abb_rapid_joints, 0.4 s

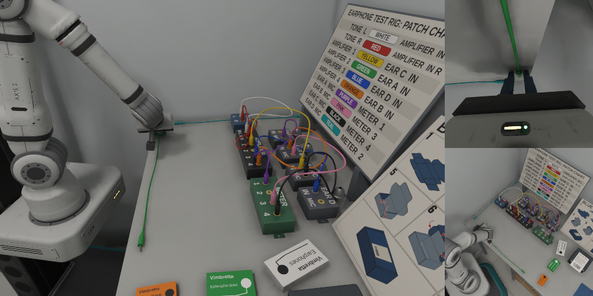R joints -26 3 143 69 48 46, 285 284 816, -18 69 -70, -97 -26 -1, 20. Torso joints 293. Camera 640 -533 1281, -14 84 -53, 99 15 -1
MoveAbsJ [-26.2,3.2,143.4,69.2,48.1,45.6], vmax, fine, tool0;
g_MoveTo 19.9;
Set_torso [293.0];

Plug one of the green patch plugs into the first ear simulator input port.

MoveAbsJ [-26.5,3.6,143.5,69.8,47.8,45.0], vmax, fine, tool0;
g_MoveTo 0.0;
